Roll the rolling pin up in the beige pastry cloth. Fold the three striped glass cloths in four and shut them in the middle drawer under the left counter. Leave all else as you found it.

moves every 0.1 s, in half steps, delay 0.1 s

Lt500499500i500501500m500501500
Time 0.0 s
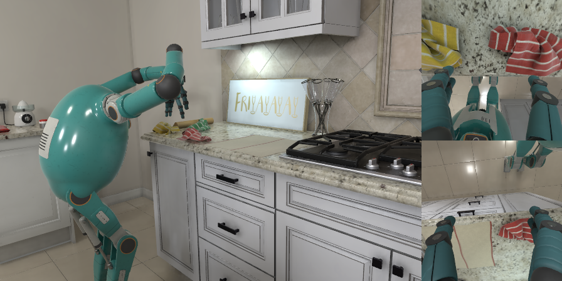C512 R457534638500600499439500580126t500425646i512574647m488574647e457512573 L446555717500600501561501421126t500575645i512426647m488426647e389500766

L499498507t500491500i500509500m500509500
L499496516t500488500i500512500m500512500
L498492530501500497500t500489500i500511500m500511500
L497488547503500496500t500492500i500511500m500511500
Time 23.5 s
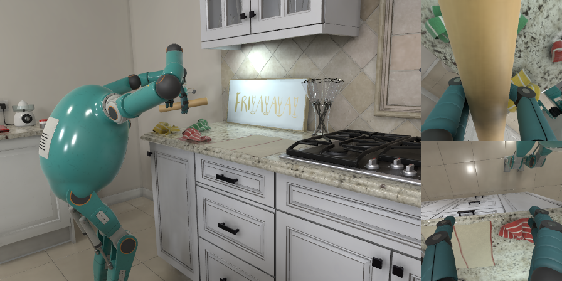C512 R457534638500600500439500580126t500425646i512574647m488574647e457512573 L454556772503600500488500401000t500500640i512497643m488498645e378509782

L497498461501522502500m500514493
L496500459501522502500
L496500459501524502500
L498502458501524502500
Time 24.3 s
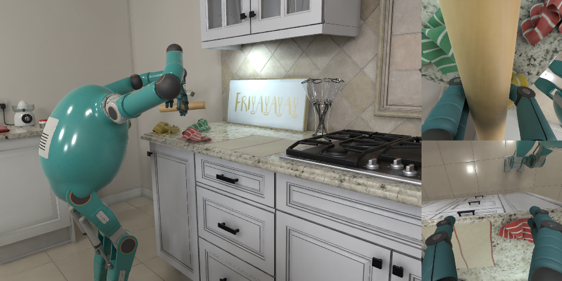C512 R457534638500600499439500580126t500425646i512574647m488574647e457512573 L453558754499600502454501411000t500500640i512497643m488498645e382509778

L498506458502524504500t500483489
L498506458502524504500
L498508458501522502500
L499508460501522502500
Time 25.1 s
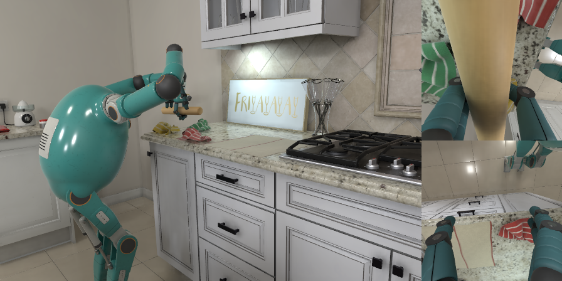C512 R457534638500600499439500580126t500425646i512574647m488574647e457512573 L452562738496600504429500430000t500500640i512497643m488498645e389511772

L499502485501508502500
L501502488500506500500
hold
hold
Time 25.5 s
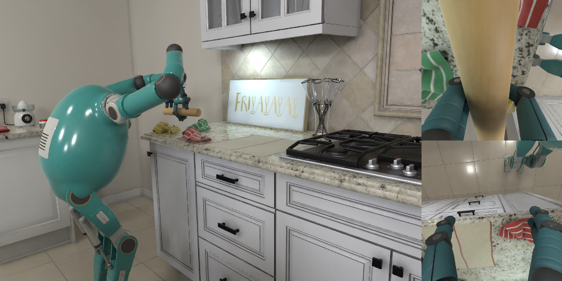C512 R457534638500600499439500580126t500425646i512574647m488574647e457512573 L451563733496600505423500436000t500500640i512497643m488498645e390511770

hold
Li500515492
B500498500
Lm500513494 B501495500
B501492500
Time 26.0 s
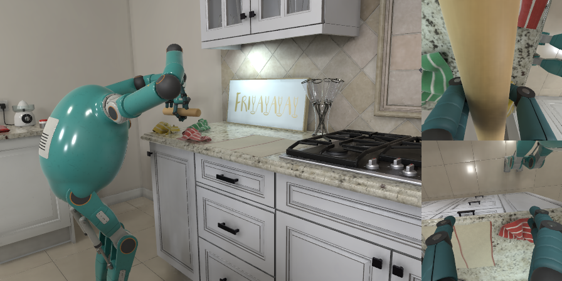C512 R457534638500600499439500580126t500425646i512574647m488574647e457513572 L452563733496600505423500437000t500500640i512497643m488498645e390511770

B501489500
B501487500
B502484500
B502482500
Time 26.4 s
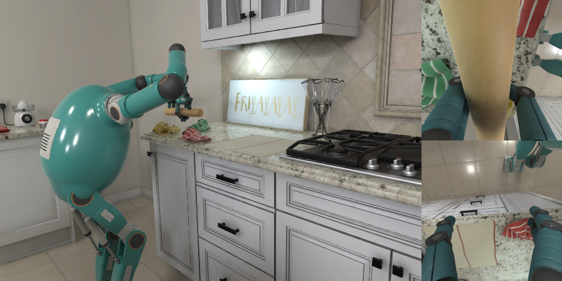C512 R460534634500600499439500580126t500425646i512574647m488574647e460512569 L455563729496600505423500437000t500500640i512497643m488498645e393511767

B503480500
B503478499
B503475499
B503473500
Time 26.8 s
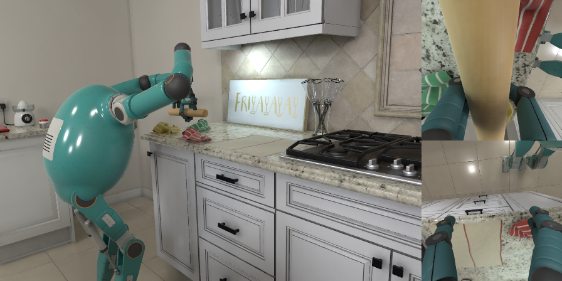C512 R467534628500600499440500580126t500425646i512574647m488574647e466512563 L462563723496600505423500437000t500500640i512497643m488498645e400511761

B503471500
B503470500
B504468500
B504467500
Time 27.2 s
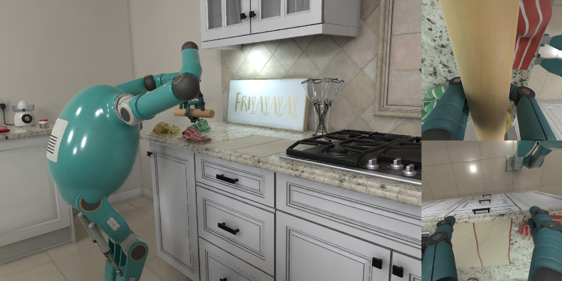C512 R476534618500600499440500580126t500425646i512574647m488574647e475512554 L471563713496600505423500437000t500500640i512497643m488498645e408511751

B504465499
B504464499
B505463500
B505462500
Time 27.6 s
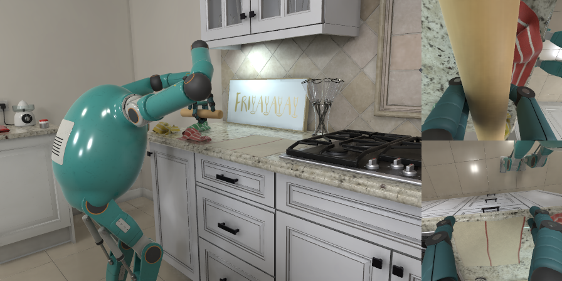C512 R487534607500600499440500580126t500425646i512574647m488574647e485512542 L482563702496600505422500437000t500500640i512497643m488498645e419511740

B505462500
B504461500
B504461500
B505460499
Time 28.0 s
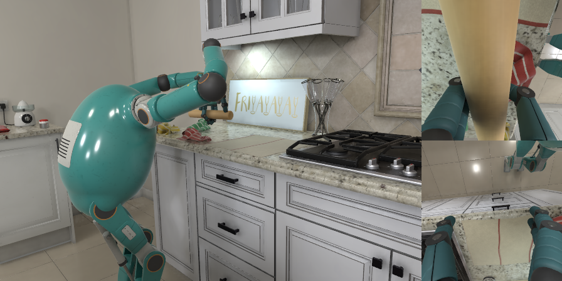C512 R499534594500600499440500580126t500425646i512574647m488574647e497512530 L494563689496600505422500437000t500500640i512497643m488498645e431511728

B505460499
B505460500
B505461500
B504462500
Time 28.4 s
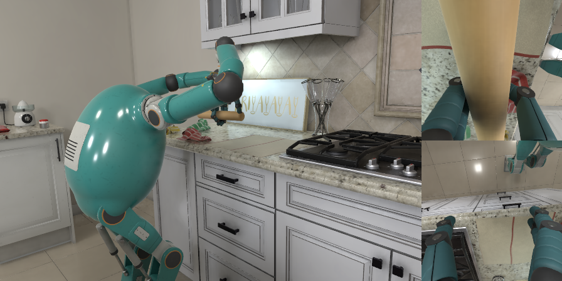C512 R510534583500600499440500580126t500425646i512574647m488574647e509512517 L505563678496600505422500437000t500500640i512497643m488498645e443511715

B504462499
B504463499
B504464500
B504465500
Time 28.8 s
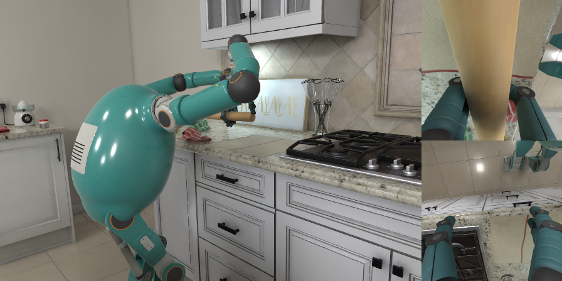C512 R522534569500600499440500580126t500425646i512574647m488574647e520512505 L518563664496600505422500437000t500500640i512497643m488498645e455511703

B504467500
B504469500
B504471500
B504472499
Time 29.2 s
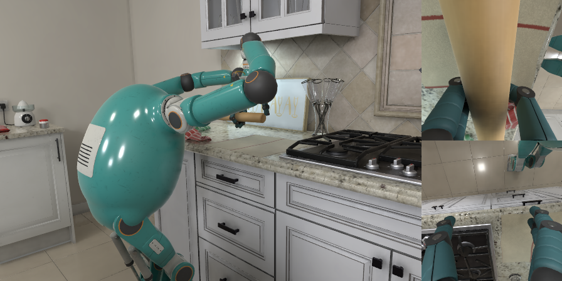C512 R532534559500600500440500580126t500425646i512574647m488574647e531513494 L528563654496600505422500437000t500500640i512497643m488498645e465511693

B503474499
B502476500
B502478500
B503481500
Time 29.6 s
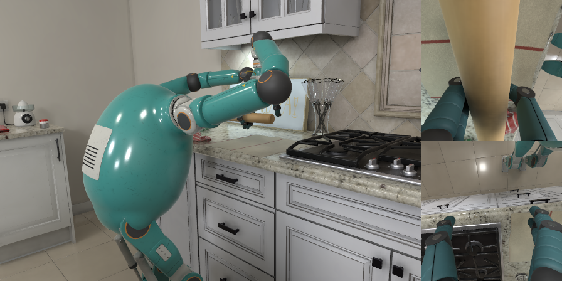C512 R540534550500600500440500580126t500425646i512574647m488574647e539513486 L536563645496600505422500437000t500500640i512497643m488498645e474511684

B502483500
B502485500
B501488500
B501491500
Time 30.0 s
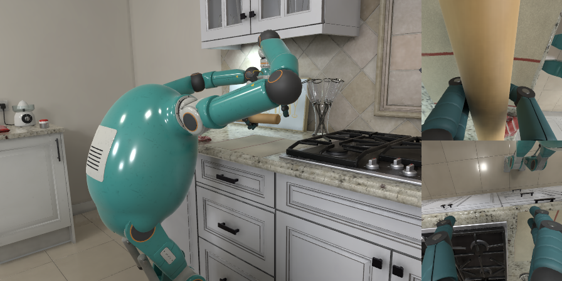C512 R545534546500600499440500580126t500425646i512574647m488574647e544513480 L540563641496600505422500437000t500500640i512497643m488498645e479511678

B501493500
B501496500
hold
hold
